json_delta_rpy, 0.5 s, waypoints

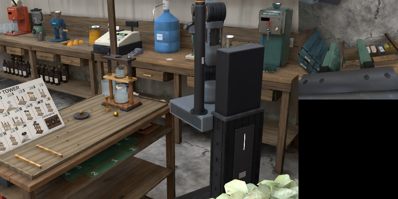R 340 -109 403, 0 1 -100, 93 38 0, 36. Base. Camera -1440 1179 833, 83 -44 -34, -48 -88 -4

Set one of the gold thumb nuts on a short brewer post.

{"arm": {"position": {"x": 1.0, "y": 1.8, "z": 0.0}}, "base": {"forward": 28.4, "left": 2.6, "turn_left": 10.8}}
